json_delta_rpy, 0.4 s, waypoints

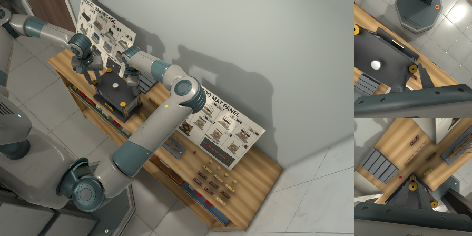R 566 -45 148, 0 0 -100, -90 -44 0, 24. L 498 166 149, -1 1 -100, -58 82 1, 34. Base. Camera 73 -467 1141, 42 15 -89, 50 -86 9

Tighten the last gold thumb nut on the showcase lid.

{"right": {"position": {"x": 0.0, "y": -0.1, "z": 0.8}, "rotation": {"roll": -0.6, "pitch": -0.2, "yaw": 12.0}, "grip": 0.31}, "left": {"position": {"x": 0.2, "y": 0.4, "z": 0.7}, "rotation": {"roll": 0.0, "pitch": -0.5, "yaw": 60.1}}, "base": {"forward": 0.0, "left": -0.2, "turn_left": -0.1}}
